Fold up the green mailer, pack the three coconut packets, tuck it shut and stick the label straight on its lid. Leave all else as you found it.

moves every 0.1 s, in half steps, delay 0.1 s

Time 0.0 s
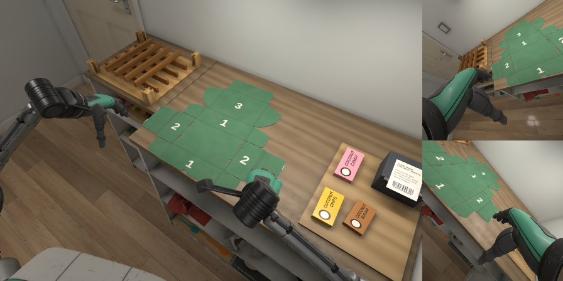C551 R517649326500600499534501594096t515488623i521606624m504606625r487607622l472604602e567635250 L424629374501600500466500406096t515512623i521394624m504394625r487393622l472396602e354630320

hold
B502502498
B506507494
B513515487
B519523481
B525529475
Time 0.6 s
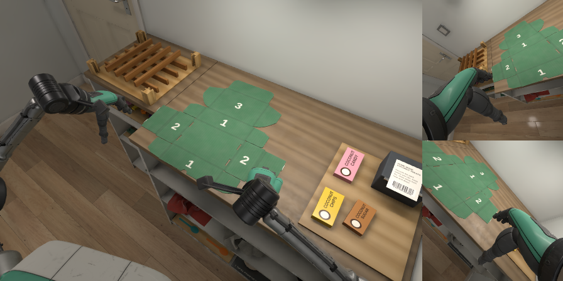C551 R517648328500600500536500593096t515488623i521606624m504606625r487607622l472604602e566635252 L426628379500600501464501407096t515512623i521394624m504394625r487393622l472396602e354630325

B530534471
B534538467
B536541464
B538542463
B538542463
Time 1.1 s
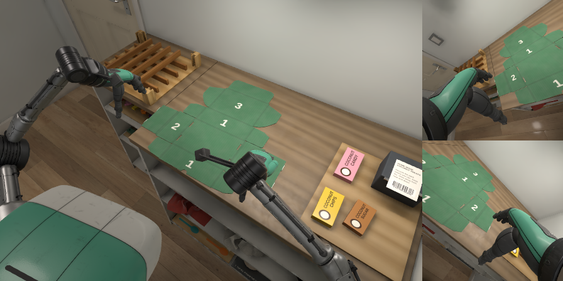C551 R517649342500600499547501588096t515488623i521606624m504606625r487607622l472604602e557635259 L433629403501600500453501412096t515512623i521394624m504394625r487393622l472396602e355630356

B536540464
B534538467
B530534471
B525529475
B519522480
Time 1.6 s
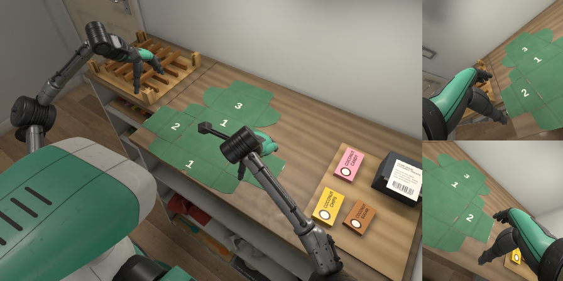C551 R519649357500600499557501582096t515488623i521606624m504606625r487607622l472604602e549635269 L443629427501600500443500418096t515512623i521394624m504394625r487393622l472396602e360630391

L501496494 B514515486
B507508493
hold
hold
hold
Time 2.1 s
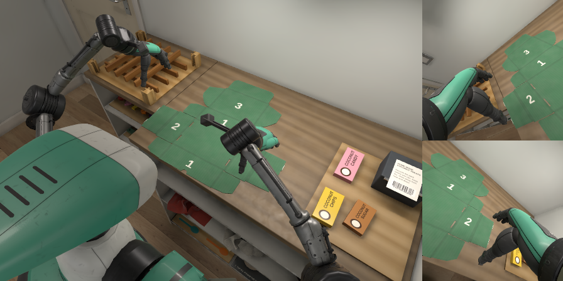C551 R520649360499600499560501580096t515488623i521606624m504606625r487607622l472604602e546635273 L446629433501600500440500420096t515512623i521394624m504394625r487393622l472396602e363630402

hold
R500500502
hold
hold
hold
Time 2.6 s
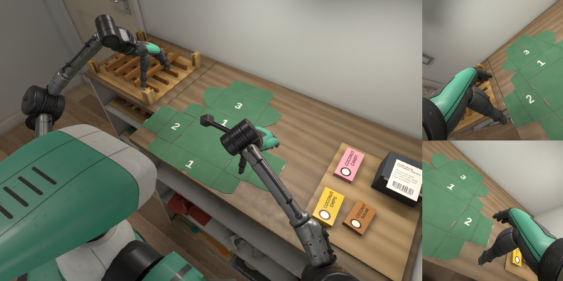C551 R520649360499600499560501580096t515488623i521606624m504606625r487607622l472604602e546635273 L446629433501600500440500420096t515512623i521394624m504394625r487393622l472396602e363630402

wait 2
R500498500 L500498500
R500488498e499500504 L498488498e504498501
R497474497e495496507 L497474497e508492500
R497462497502500498500e491484504 L497460497502500500500e510482498
R497452497e488472503 L497450495e511470493
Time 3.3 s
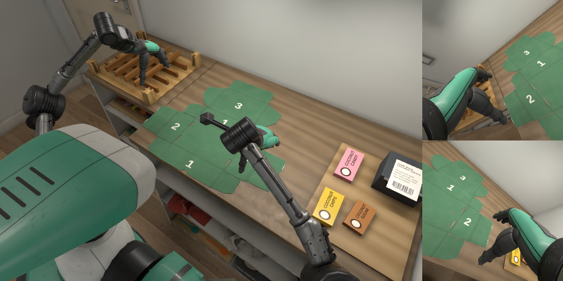C551 R520646360499600499560501580096t515488623i521606624m504606625r487607622l472604602e546635274 L446626433501600500440501420096t515512623i521394624m504394625r487393622l472396602e364629403

R497446497e487470505 L497446495e515466495
R500448498e487468505 L500450498500500500500e511462493
R502456502e488466501 L502456502e506462492
R500464502e489468496 L502464502e504466491
R500460500e489466496 L500460500e504464491
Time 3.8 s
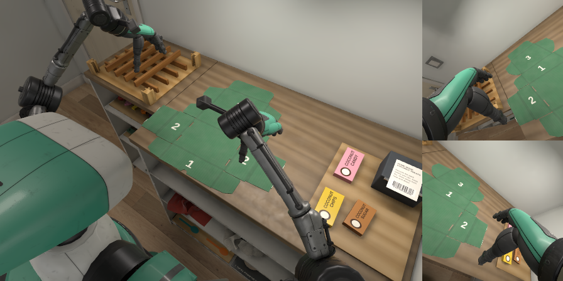C551 R520632359500600500560500580096t515488623i521606624m504606625r487607622l472604602e543626274 L446613432501600501440501420096t515512623i521394624m504394625r487393622l472396602e367620401

R500460498e489466496 L500460500e504464491
R500460498e489468498 L500460500e504466491
R500460502e489466498 L500462500e504464491
R500460502e489466498 L500462500e504464491
R500460500e489466498 L500460500e506464492
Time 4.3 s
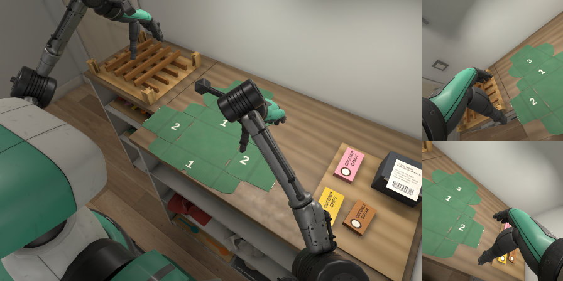C551 R520622359500600500560500580096t515488623i521606624m504606625r487607622l472604602e540617274 L446602432501600501440501420096t515512623i521394624m504394625r487393622l472396602e369610398

R500462500e490470500 L500462502e506466492
R500466500e490472500 L502464502e508468492
R500464502e488472501 L502466502e508470492
R502466502e488472501 L500466502e508470492
R500474502e488476501 L500474500498500500500e506474492
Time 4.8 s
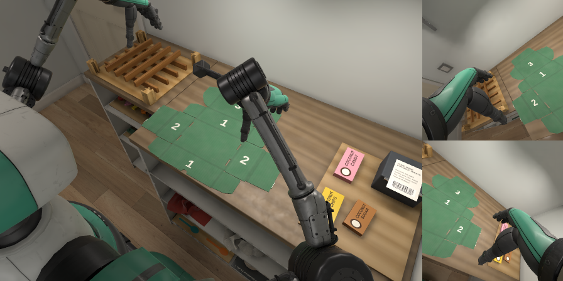C551 R520612359500600500560500580096t515488623i521606624m504606625r487607622l472604602e537609274 L446592433501600501440501420096t515512623i521394624m504394625r487393622l472396602e371601396

R500486500498500500500e491492504 L500486500e509488496
Re494506508 L502498502e510502500
R500502502
hold
hold
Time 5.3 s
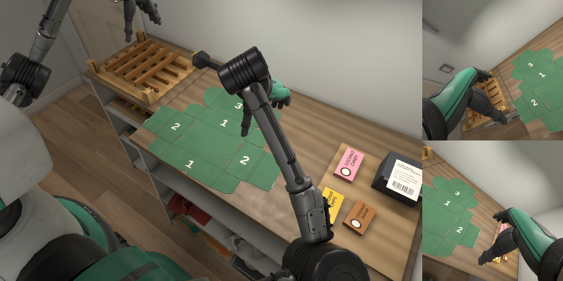C551 R520609360500600499560501580096t515488623i521606624m504606625r487607622l472604602e535607275 L446589433501600500440500420096t515512623i521394624m504394625r487393622l472396602e372599395

hold
Lt502499500i500499499
Lt527482502i501494497m500494499r500498500
Lt554452492i503477488m500480496r499489496l498497498
Lt555425473i504470481m500467488r497476488l495493495
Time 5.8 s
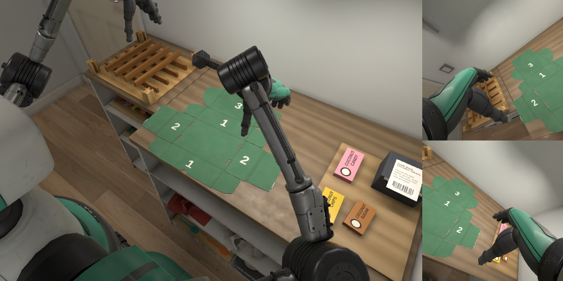C551 R520608360500600499560501580096t515488623i521606624m504606625r487607622l472604602e535607275 L446589433501600500440501420096t523508624i521393623m504392625r487392622l472396602e373599395

Lt523413456i504474480m500467484r496473484l491486489
Lt488430459m500479486r496475481l491484486
Lm500490491l493489489
Lt483485492i501496495m501493492r499493493l497496495
Lt492495498l499500499
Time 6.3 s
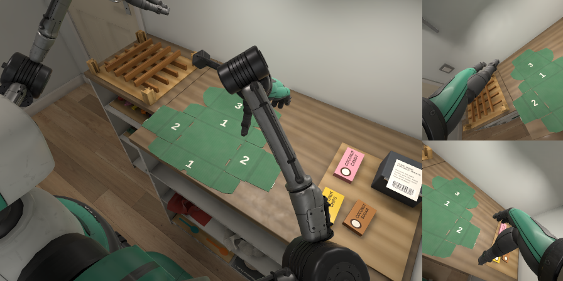C551 R520608360500600499560501580096t515488623i521606624m504606625r487607622l472604602e535607275 L446589433501600500440501420031t564402577i526360600m504352607r483357600l462380589e373599395

Rt502501500i500501499 Lm500497497
Rt527518502i501506497m500506499r500502499 Ll499497496
Rt554548492i503523488m500519496r499511496l498503498 Lt499499499l499496496
Rt555575473i504530481m500533488r497525488l495507495
Rt523587456i504526480m500533484r496528484l491514489 Ll500499499
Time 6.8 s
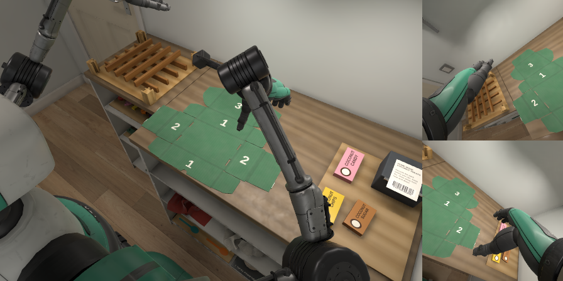C551 R520608360500600499560501580093t545507625i522615620m504615624r487611620l471605602e535607275 L446589433501600500440501420030t556396575i527357597m504347602r482355598l461381590e373599395

Rt488570459m501521486l491516486 Ll500500499
Rm501510491r498510491l493511489 Ll500500499
Rt483515492i501504495m500508492r499508492l497504495 Ll500500499
Rt492505498m500505495r499506493l499500499 Ll499497496
R504510501500496502500m500503497 L502514500l499496495
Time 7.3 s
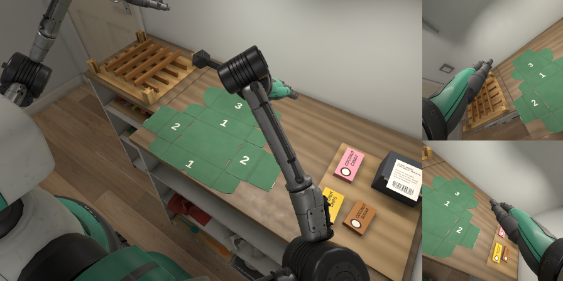C551 R520608360500600499560501580029t559601576i526641599m505650605r483641601l461620589e535607275 L446589433501600500440501420029t555396574i527357597m504347602r482355598l461381590e373599395

R513540503498488502500l499503496 L508552500498500502500
R520568506498482500500t499501499l499504496 L513588503
R522578507498480500500 L517602504498500502500
R523576509498478500500l500501499 L517600502496500501500
R523576509498478500500l500500499 L515600501496500501500
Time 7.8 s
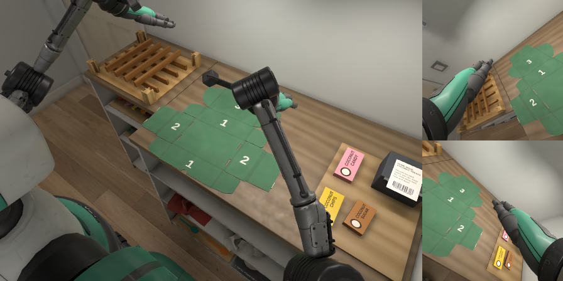C551 R524620361499600498551502586029t555604574i527643597m504653602r482645597l461621588e535613269 L449604434499600499440499420029t555396574i527357597m504347602r482355598l461380589e369606394

R522576507498478500500l500500499 L515600503498500502500
R524576507496480501500l500500499 L515600503498500502500
R522576507496480501500l499503496 L517600502498500502500
R522578507498478500500l499504495 L517600502497500503500e492530490
R522576507498478500500 L515600503
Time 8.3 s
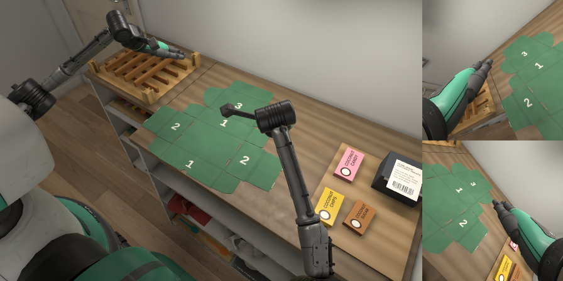C551 R530641363499600494532506594029t555604574i527643597m504653602r482645597l461619590e534620263 L453631434497600497440496420029t555396574i527357597m504347602r482355598l461380589e366617392

R524576507498480500500 L515600503498500500500
R522576507498480502500 L515602503498500500500
R523576509498478502500e494514499 L517600502498500502500
R520570508498480500500 L515592501498500502500
R518558506500484500500 L513576501498500500500
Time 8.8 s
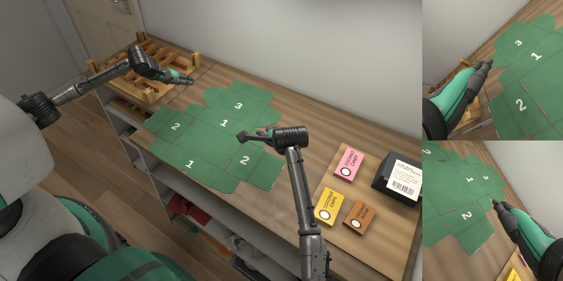C551 R536662365499600492512508599029t555604574i527643597m504653602r482645597l461620589e532625262 L457658435495600494440492420029t555396574i527357597m504347602r482355598l461380589e367626389

R511540504500490500500 L508554500
R504518501 L502524500
R500504500 L500504500
hold
hold
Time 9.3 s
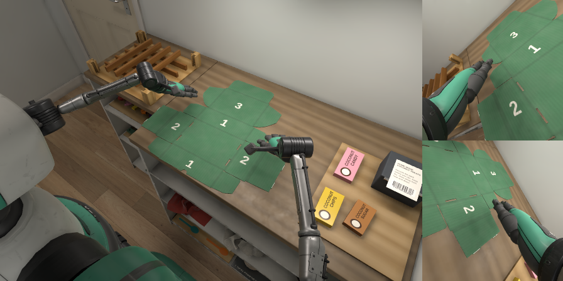C551 R538671366499600492504508600029t555604574i527643597m504653602r482645597l461620589e531627263 L459670436495600493440492420029t555396574i527357597m504347602r482355598l461380589e368630387

R500498500500498500500
R502502500 L500500500
R502524502 L500524502
R503554503 L503554503
R503562503500500498500 L505562503500502502500
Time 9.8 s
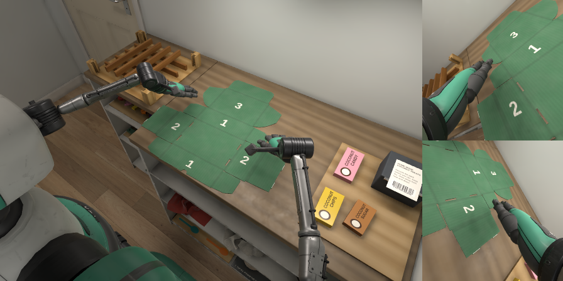C551 R538673367499600492504508600029t555604574i527643597m504653602r482645597l461620589e531628263 L459672436495600493440492420029t555396574i527357597m504347602r482355598l461380589e369630387

R503550503 L503550503
R502536500 L500538502500500500500
R500528498 L500528500
R500522500 L500520500
R500516500 L500516498
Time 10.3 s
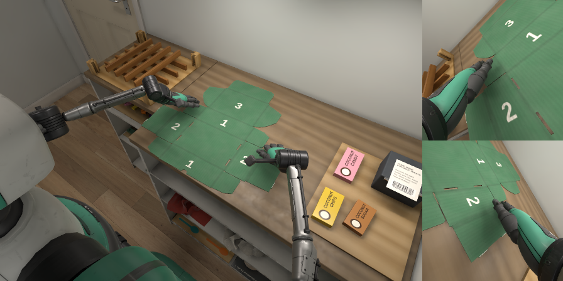C551 R539685367500600491504509600029t555604574i527643597m504653602r482645597l461620589e528632263 L460685437494600493440491421029t555396574i527357597m504346601r482355598l461380589e370634385

R500510500 L498514498
hold
Lm501503504
Rm500498503
Rm500497503 L500506500i500501502m501504505
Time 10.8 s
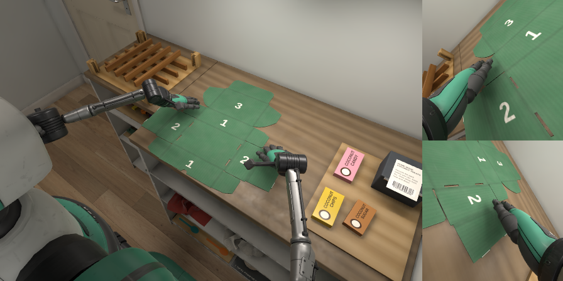C551 R539687367500600493504507600030t555604574i527644597m504655600r482645597l461620589e528633263 L460686436496600495440494421031t555396574i527356596m504344598r482355598l461380589e370635384

R491502498m500497504 L506504492m501505506
R482502492 L517502484i500502502m501506507e513496505
R477502487496498501500m500497504 L523500476i500503503
R478500484m501498502 L523498472495504503500m502506507
R486500472496496501500 L511498469497512503500i501501501m502506507
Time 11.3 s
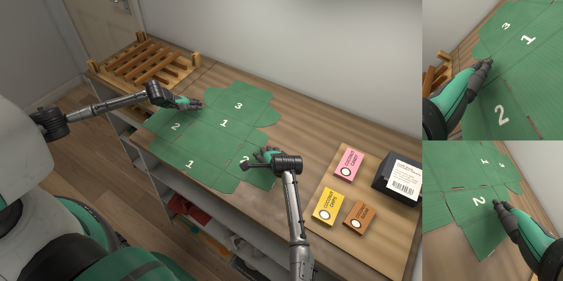C551 R535687365500600492503507600030t555604574i527644597m503655600r482645597l461620588e528633261 L464686433496600495440493420030t555396574i526357597m503345600r482355598l461380588e371635385

R493502459496496501500m502497503 L498500464497520503500
R499502441498492500500m501495505 L483502459497530503500i500499499
R500500426498490500500 L473502455497540503500m502505505
R502502418496490501500m501495505 L471502453497544503500
R504502415496488501500m501495505e506460427 L473502455497546503500
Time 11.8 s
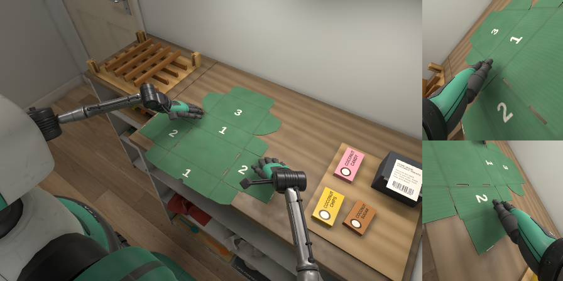C551 R534687352501600493497507600029t555604574i527643597m504653601r482645597l461620588e530631249 L461685424494600496422493438029t555396574i527357597m504347603r482355598l461380588e365634384

R506502415496488501500m501496505 L476504456497546503500m502504504
R504502417496490501500 L479504460497544503500
R502504428497490503500 L484504465497538503500
R503502440496492501500 L488502472497532503500m503503504
R503502460496494501500 L490498484497524503500
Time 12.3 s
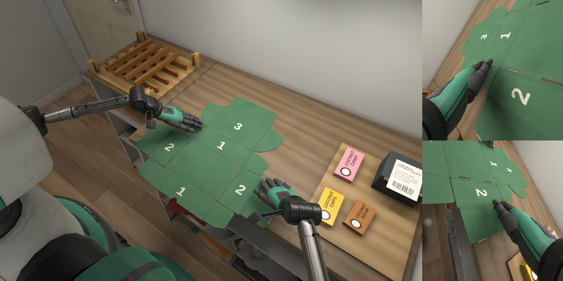C551 R535687332502600493488507599029t555604574i527643597m505654602r482645597l461621588e530620231 L456685414492600499405492470029t555396574i527357597m504347603r482355598l461379588e356632383

R501500479m500496505 L493492495497516503500
R505490493496498501500 L492480508498516500500m502503503
R510476500496498501500 L489466515502520498500
R518470508500494502500 L492470494510524490500m499499498
R526472515507490503500m500501498 L500488461518526478500m498497496
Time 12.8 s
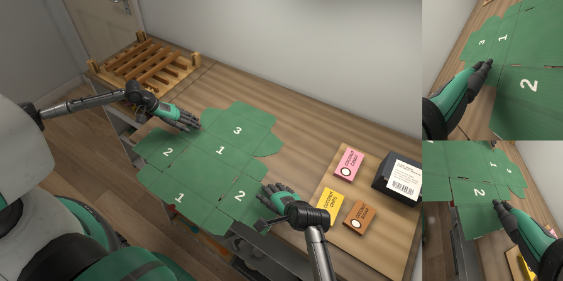C551 R537684328501600492485509598028t555604574i527643597m505650606r482645597l461621588e530615227 L454680415494600501401494487027t555396574i526357597m507350606r482355598l461379588e354629384

R539488526513488503500m500503496 L506504437524528468500
R550506538517484504500 L511508428527530465500m499498498
R557516545520482506500 L512512424527530463500
R560518546522482507500 L512514424527530463500
R560518546524482507500 L510516424527530463500
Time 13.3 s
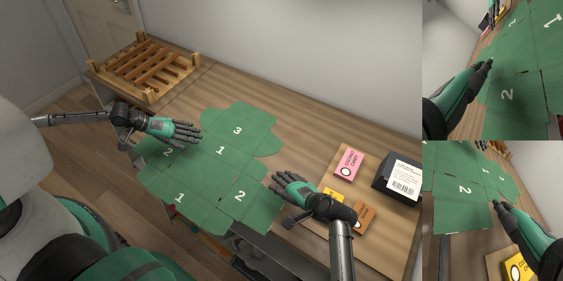C551 R549683337497600506471494596029t555604574i527643597m505653603r482645597l461621588e530622234 L457681398526594522404522516029t555396574i526357597m505347602r482355598l461379588e342628378

R559520544524482505500 L510516424527528463500
R551518538519486504500 L508514435523524466500
R540514530515488503500 L509510447519520473500
R524508517509492502500 L506506470511512485500
hold
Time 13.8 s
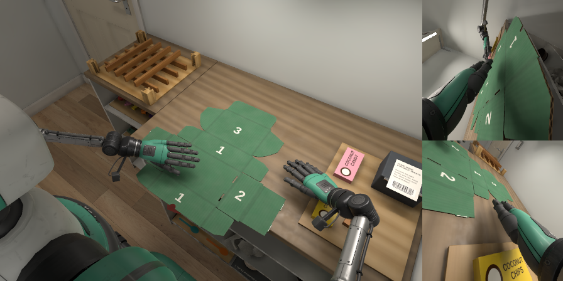C551 R561688348489597523459475588029t555604574i527643597m505653602r482645597l461621588e529632252 L461684382556577531420541543029t555396574i526357597m505347602r482355598l461379588e336628374

R502500500
hold
R500500500
R499504504502500500500 L495512503
R495510507 L488528509500498498500
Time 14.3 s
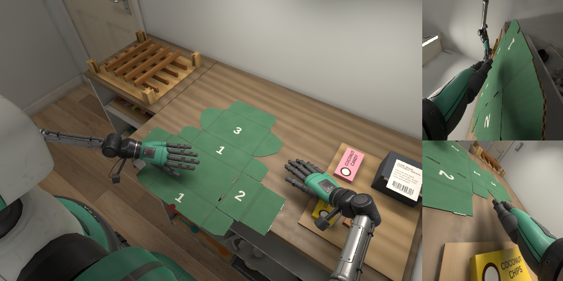C551 R562688349489597523459474587029t555604574i527643597m505653602r482645597l461621588e529632254 L461684381557576531420542544029t555396574i526357597m505347602r482355598l461379588e336628375

R492514510 L486532509
R492514510502500500500 L489528507500498500500
R492512510 L492522502500498500500
R492512510502500502500 L496518499
R492512510504500501500 L500514498
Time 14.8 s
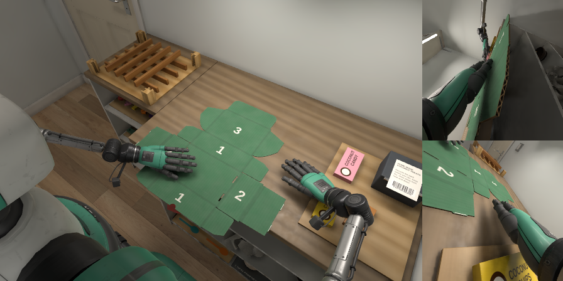C551 R560691352489596525459473587029t555604574i527643597m505653602r482645597l461621588e528634256 L458691383557575532420543542029t555395574i526357597m505347602r482355598l461379588e337626377

R494514510 L500514498
R496512509 L500514500t503502501
R495508507 L500512500t504502502
R497504505502500502500
hold
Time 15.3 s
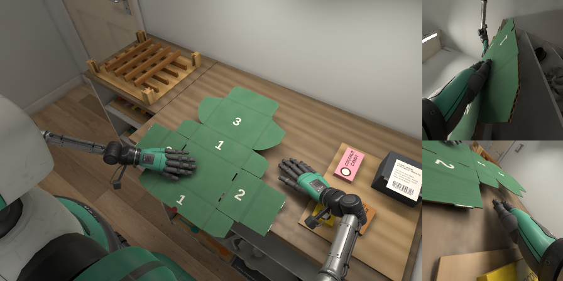C551 R558694354488596527459471586029t555604574i527643597m505653602r482645597l461621588e527636258 L458694382558575532420543542028t553395574i526357597m505347602r482355598l461379588e338627377

Lt504503502
Lt505503502
R498500500
R480502521500496500500
R456504549502494502500e495504526 Lt505503501
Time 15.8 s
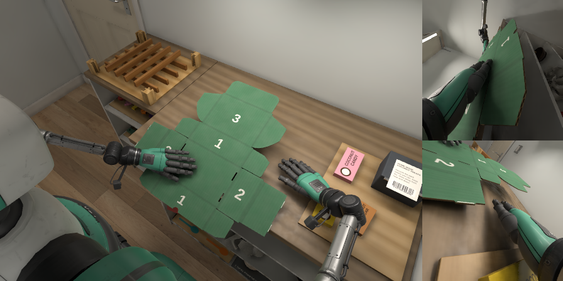C551 R558694354488595528459470586029t555604574i527643597m505653602r482645597l461621588e526637258 L458694382558575532420543542029t554396575i526357597m505347602r482355598l461379588e338627377

R439504567504492501500
R437504567504492501500
R437506567505492503500 L498500502
R439506567505492503500 L500496502
R447506557502494502500 L501486504t504502501
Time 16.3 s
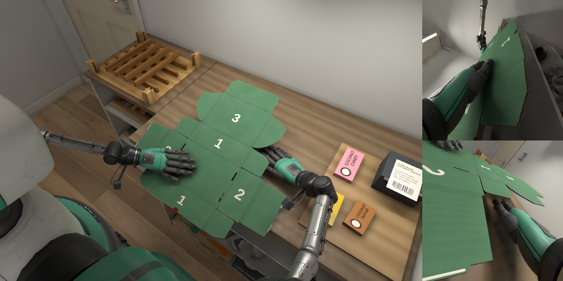C551 R542696371484594530453466582029t555604574i527643597m505653602r482645597l461621588e523639268 L458694382557575532420543542030t556397574i526357597m505347602r482355598l461379588e338627377

R459502544502496502500 L501476504t500500501
R477500524 L504472501495498503500t500500501
R492500508502498500500 L508476488484494510500t498499500
Rm499501499 L509484477473488516500t498499499
L509492469462484521500
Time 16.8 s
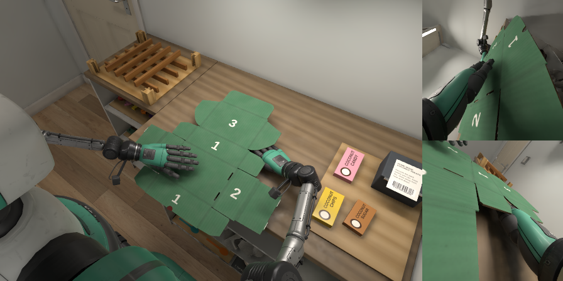C551 R534697379482594530451465580029t555604574i527643597m505653602r482645597l461621588e520641275 L459688381553581527417542537030t558397575i526357597m505347602r482355598l461379588e336628374

L509496469456480524500t499499499
L511496469454480525500l500501500
L508504474463484518500
R500500498 L506512480474488514500t499500500
R497500497500500502500 L503520487485494507500l499496495
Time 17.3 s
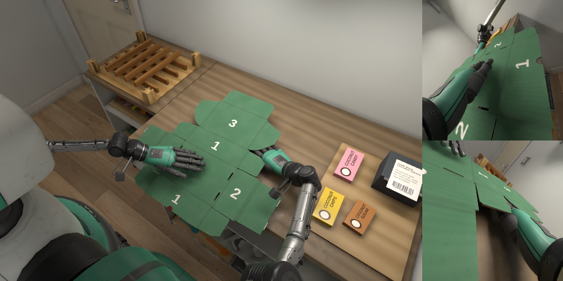C551 R534697379482593531451464580029t555604574i527643597m504654602r482645597l461621588e520641275 L461689372533594502406533508029t556396574i526357597m505347602r482355598l461382591e339641367

R497500497499502504500m501500500 L501524496495498503500
L498528500499500506500r500499499
R498498498500500502500 L494528499501500512500l499497496
R496496499501498506500 L490528500502500516500r500500499l499498496
R494494499498498509500 L489532498500502520500r500501501
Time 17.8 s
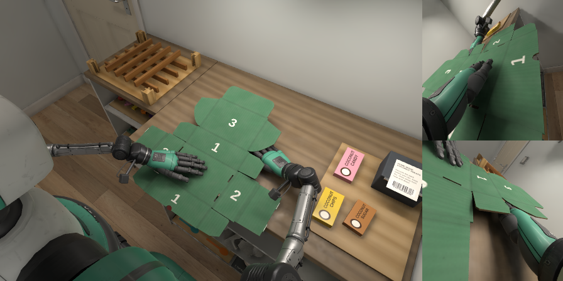C551 R533697378480593530452463580029t555604574i527643597m505654602r482645597l461621588e520641275 L460694371528596499404528505032t555396574i527355596m504343598r482352594l460378587e341644366

R489486498495494515500t501500500i500501499 L489534498501502522500l500499497
R481476498491488525500 L489534498500500520500m500505506r500504505l500502501
R475470497488484521500 L489532498498500519500i501505506m501506508r501506507l500500498
R468468495488482511500t502500498 Lm501508511l500500498
R465470489490484502500t503501497e513488487 Li501508509m501509512l500500498
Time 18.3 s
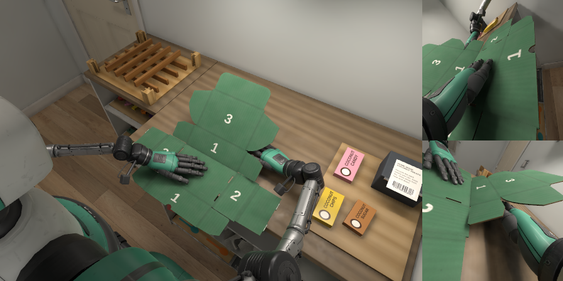C551 R528692377464591521450462578030t553604577i527644597m505654602r482645597l461621588e519639280 L460696372524597500403524505036t555396574i526351590m504340593r482350590l460376584e342644366

R464474484491490496500 Li501509511r501507509l500502501
R462480478494494491500t506500497 Li501510512m500510513r501508510l500500497
R461486474497496486500t506499498 Li501510513m501511514r501509510l499499496
R462496468500496484500 Li501511513m501512515r501509511
R465506465504498483500t505499499 Li501512514m501513516r501510511l500501500
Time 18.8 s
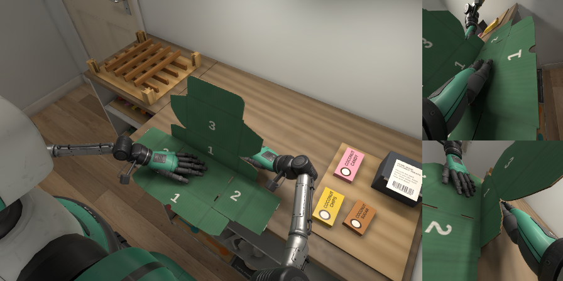C551 R519687371469594514443470576028t553605574i527644597m505654602r482645597l461621588e523638272 L460696372525597500403525505035t555396574i527352591m504340594r482351591l460376582e342644366

R472514465506498488500 Lm500514517r501510512l500501503
R477520470505500493500 Li501512513m500516518r501510512
R486516483t506497500 Li501513514m501517518r501510512l501502504
R492510492t507496501 L489534498499502523500m501517518r501512513l501501502
Rt507496502 Li501514514m501518518r501514514
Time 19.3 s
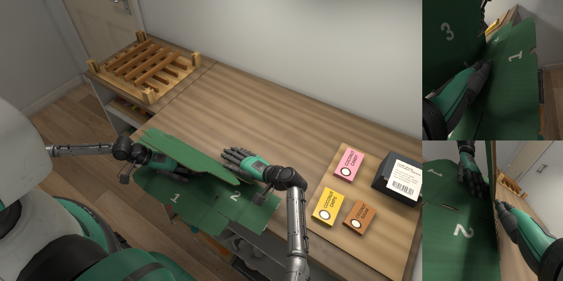C551 R514689365475595517441471576028t553606572i527644597m505654602r482645597l461621588e525639260 L460695371526597500404526505033t555396574i527354594m504342597r482352594l460377585e342644366

R500506500t505497502 Lm501519518r501514514
R504504501t506497502 Li501514514m501520519r501514514
R507500505 Lm501521519
R518492508499498496500 L485540499
R530486514498498492500l500499500 Li501514513m501521519
